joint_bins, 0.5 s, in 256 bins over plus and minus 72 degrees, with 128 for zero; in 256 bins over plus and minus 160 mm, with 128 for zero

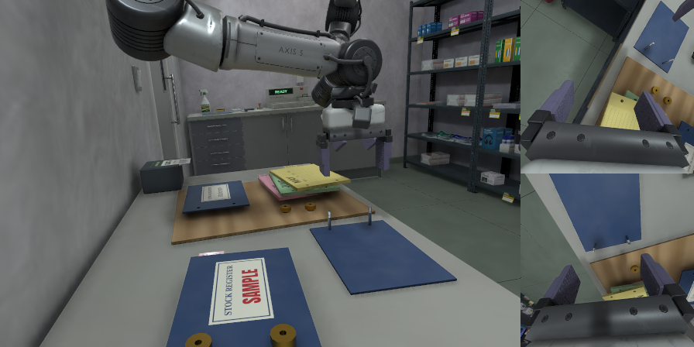R joints 32 9 -95 90 31 -78 -76, 250 59 978, 0 2 -100, -24 -97 -2, 94. L joints -56 16 -25 108 -70 -32 -86, 56 184 978, 65 6 -76, 23 -97 12, 94. Torso joints 700. Base. Camera 749 -249 1119, -94 25 -25, 28 96 -7

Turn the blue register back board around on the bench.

128 128 126 128 128 128 125 255 128 128 128 128 128 128 128 255 128 128 128 128
